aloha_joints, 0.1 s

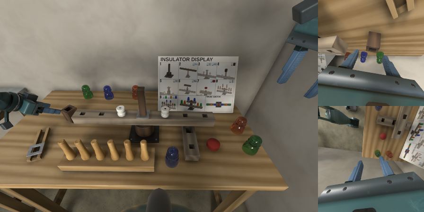R joints 127 63 -93 108 -64 111 -61, 371 -298 376, 1 0 -100, 94 35 1, 48. L joints 91 71 -109 70 128 -39 130, 581 481 123, 60 -31 -74, 48 87 3, 69. Torso joints 354. Base. Head 0 40. Camera 114 0 532, 77 0 -64, 0 -100 0
[1.580, 1.231, -1.902, 1.214, 2.240, -0.681, 2.263, 0.63, 2.209, 1.101, -1.629, 1.886, -1.123, 1.946, -1.062, 0.43, 0.354, 0.000, 0.000, 0.000, 0.000, 0.700]

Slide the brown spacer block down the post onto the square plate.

[1.535, 1.162, -1.915, 1.121, 2.356, -0.645, 2.222, 0.63, 2.214, 1.096, -1.626, 1.877, -1.118, 1.953, -1.063, 0.43, 0.351, 0.000, 0.000, 0.000, 0.003, 0.702]
